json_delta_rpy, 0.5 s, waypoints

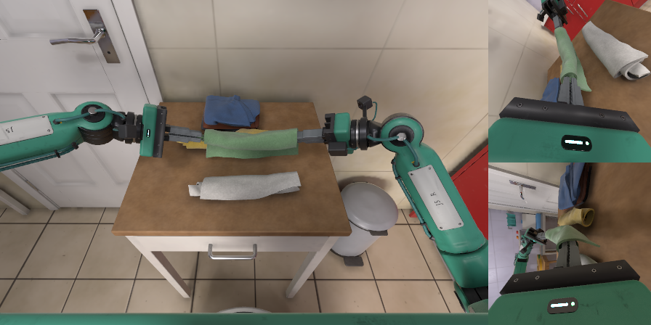R 548 -129 902, 33 86 -38, 22 -47 -86, 2. L 549 117 904, 18 -92 -35, -51 22 -83, 2. Base. Head 0 50. Camera 131 0 1306, 64 0 -77, 0 -100 0

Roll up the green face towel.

{"right": {"position": {"x": -2.0, "y": 0.9, "z": 6.6}, "rotation": {"roll": -2.8, "pitch": -8.3, "yaw": -0.2}, "grip": 0.00}, "left": {"position": {"x": -1.6, "y": 0.0, "z": 4.9}, "rotation": {"roll": 1.2, "pitch": -19.6, "yaw": -6.2}, "grip": 0.00}, "base": {"forward": 0.0, "left": 0.2, "turn_left": 0.0}}
